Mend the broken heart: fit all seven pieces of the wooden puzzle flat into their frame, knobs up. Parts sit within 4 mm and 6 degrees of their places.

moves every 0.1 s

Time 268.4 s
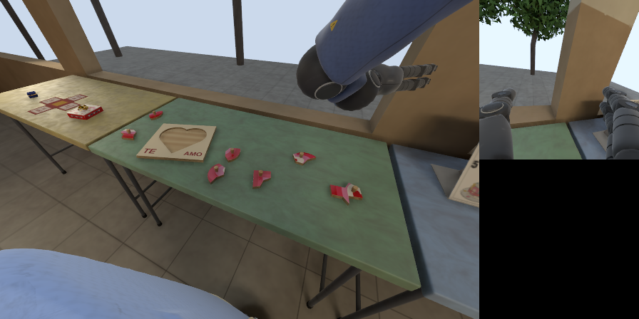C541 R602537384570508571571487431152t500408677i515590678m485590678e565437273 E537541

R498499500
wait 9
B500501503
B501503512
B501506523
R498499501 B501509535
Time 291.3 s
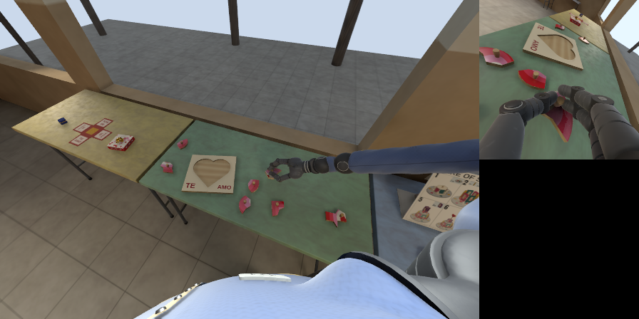C550 R541697394423557529510466593003t500486676i515507676m485516678e672573316 E490550

R450498515501493500500e472510539
R450497515501492500500
R450498514501492499500
R449498515501493499500
R449498515500493500500e464508537
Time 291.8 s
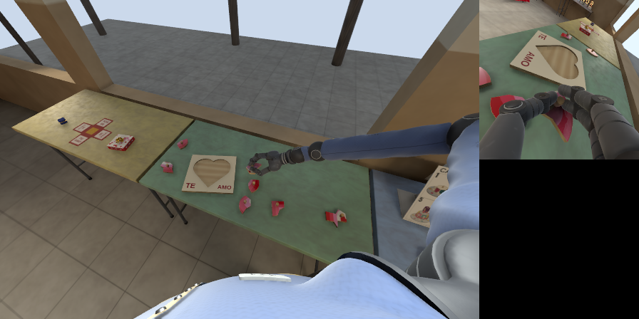C550 R514697403420557519496465593003t500486676i515507676m485516678e656578335 E490550

R450498515500492500500e463506536
R450497515501492500500e462506534
R449498514501493500500e460509532
R449498515501493500500e458508531
R450498515501493499500e457505530
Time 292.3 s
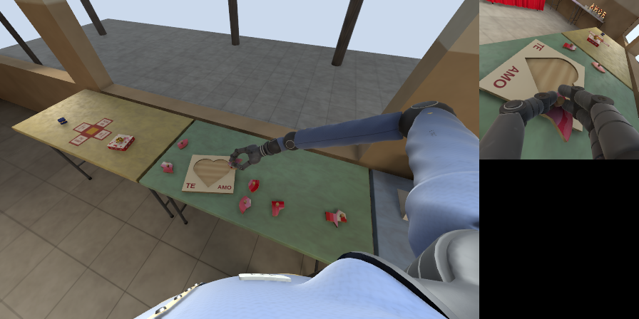C550 R488697411418557507483464592003t500486676i515507676m485516678e635582354 E490550

R450498515501493499500e455505529
R451498514501493500500e455506526
R457500512501494500500e458507522
R464502510501495500500e463507517
R472507507501496500500e468509513
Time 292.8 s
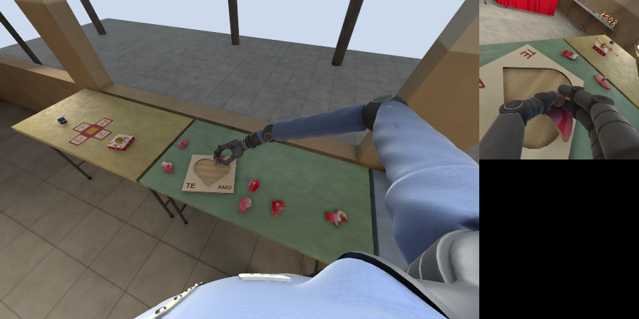C550 R465698418418556498472463589003t500486676i515507676m485516678e614584366 E490550

R480511505501497500500
R489512502
R495509501
R499506500
R499503499
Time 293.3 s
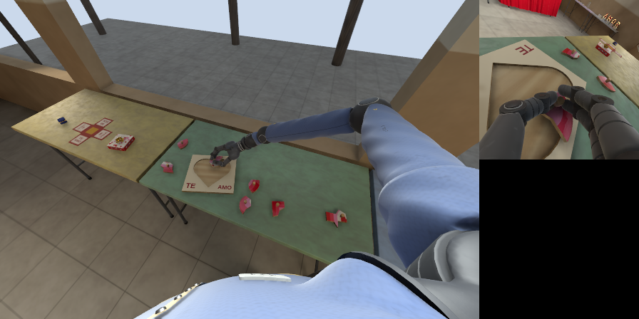C550 R461704419418556497471462588003t500486676i515507676m485516678e606588369 E490550

hold
hold
hold
R502500495501500499500
R504501492
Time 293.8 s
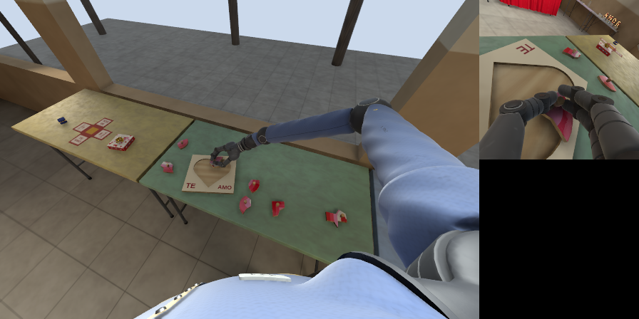C550 R462705418418557497470462588003t500486676i515507676m485516678e606588369 E490550

R503503494
R501505497
R500505499
R499504499
R499504499
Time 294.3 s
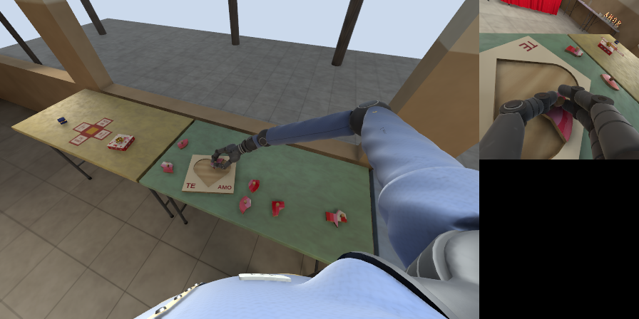C550 R462707417418557497470462588003t500486676i515507676m485516678e607590368 E490550

R500504500
R500503501
R499502501
R499502500
hold
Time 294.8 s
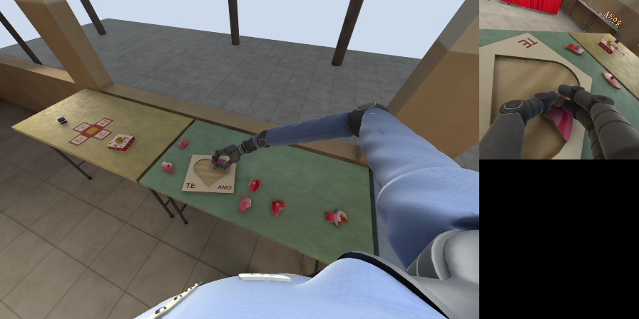C550 R463710418418557497470462588003t500486676i515507676m485516678e606592368 E490550

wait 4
R500500499
hold
hold
Rt500502499m500494497
Rt500501500m500498499
Rt500499500i500501500m500501500
Rt500498500i500503500m500502500
Rt500497500i500504500m500503500
Rt500495500i500505500m500504500
Rt500491500i500511501m500507500
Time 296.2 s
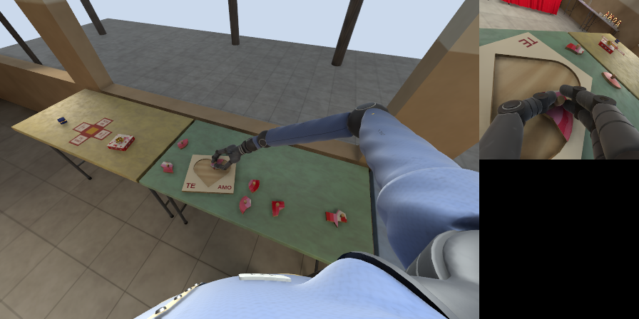C550 R463710418418557497470462588009t500483676i515510676m485519678e606592368 E490550

Rt500490501i500511502m500504500
R499499499t500490501
Rt500491501i500505501
Rt500491501
hold
Rt500493502i500501500
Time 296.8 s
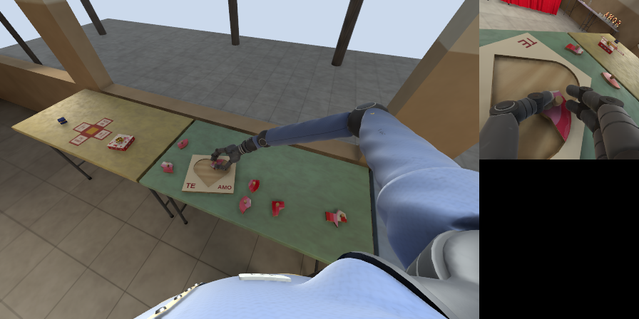C550 R463709418418557497470462588024t500476675i515522678m485523678e606592368 E490550

R500497498
R499493498t500494503e501494501
R497485498501501500500e502491502
R493478498501502500500t500501501
R484476498500506500500t500505499
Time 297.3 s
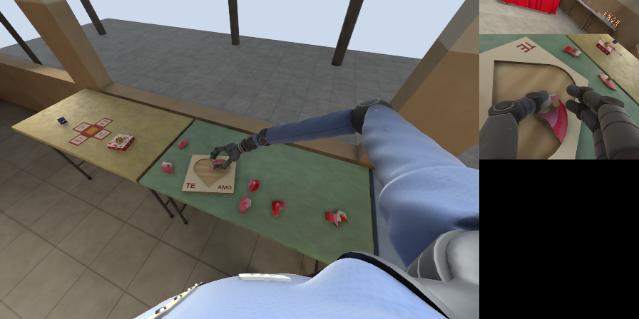C550 R462704418418557499472461588030t500470678i515522678m485523678e607588368 E490550

R474480497499510500500t500506499
R463487497499514501500e488511502
R455492498499517501500e480517503
R450496497499518501500e475523502
R449497497500519501500e470525502
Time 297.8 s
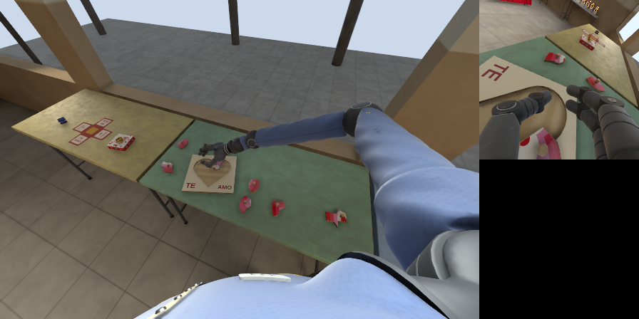C550 R442698418420557518495463593025t500476677i515522678m485523678e600594369 E490550

R449499495500519501500e465526502
R450499496499519501500e461527501
R449498497499520502500e456529500
R449499497500520501500e452528499
R449499497500519501500e447527498
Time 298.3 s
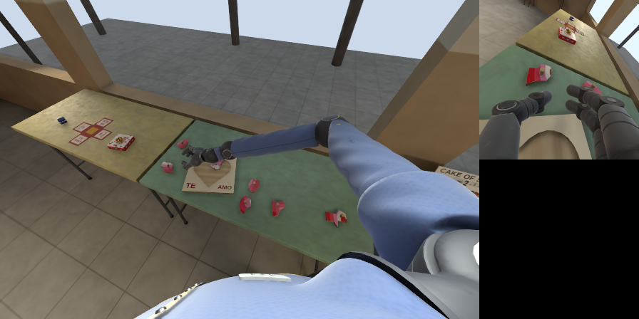C550 R416698418429556543528465590025t500476677i515523678m485523678e579607370 E490550

R449499497500519501500e444528495
R451499496500519501500e445531490
R455499496501517501500e449539482
R463499497501515501500e455533482
R471500498500512501500e462521487
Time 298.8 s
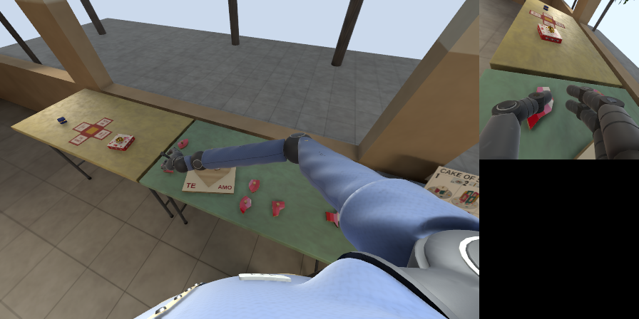C550 R393698417445555562554467577025t500476677i515523678m485523678e553623365 E490550

R480499499500508501500e473514490
R487499499501505500500e483513491
hold
hold
hold
